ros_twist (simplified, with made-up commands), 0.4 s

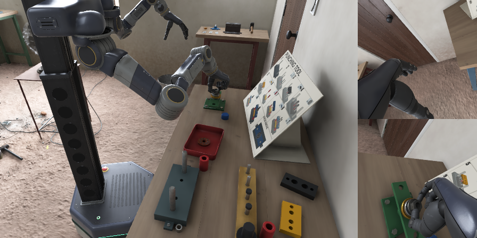R 567 -41 892, 0 0 -100, 93 36 0, 8, tips 18 30 107, 18 63 108, 7 44 65, -10 41 58, -21 40 53. L 425 337 1052, 0 0 -100, -100 0 0, 96, tips 15 12 123, 21 -106 124, 4 -106 125, -13 -107 122, -28 -104 102. Base. Camera 228 -1031 1425, 13 82 -55, 99 -15 0

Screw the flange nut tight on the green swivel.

right_twist: {linear: {x: -0.004, y: -0.001, z: 0.001}, angular: {x: -0.01, y: -0.01, z: -1.91}}
right_gripper: {position: 0.000}
right_thumb: {thumb_x: 0.000, thumb_y: -0.003, thumb_z: 0.001}
right_index: {index_x: 0.000, index_y: 0.002, index_z: 0.001}
right_middle: {middle_x: 0.000, middle_y: 0.001, middle_z: -0.002}
right_ring: {ring_x: 0.000, ring_y: 0.000, ring_z: 0.000}
right_little: {little_x: -0.001, little_y: 0.002, little_z: -0.003}
left_twist: {linear: {x: -0.001, y: -0.001, z: 0.001}, angular: {x: 0.00, y: 0.00, z: 0.00}}
left_gripper: {position: 0.096}
left_thumb: {thumb_x: 0.000, thumb_y: 0.000, thumb_z: 0.000}
left_index: {index_x: 0.000, index_y: 0.000, index_z: 0.000}
left_middle: {middle_x: 0.000, middle_y: 0.000, middle_z: 0.000}
left_ring: {ring_x: 0.000, ring_y: 0.000, ring_z: 0.000}
left_little: {little_x: 0.000, little_y: 0.000, little_z: 0.000}
cmd_vel: {linear: {x: 0.000, y: 0.000}, angular: {z: 0.000}}
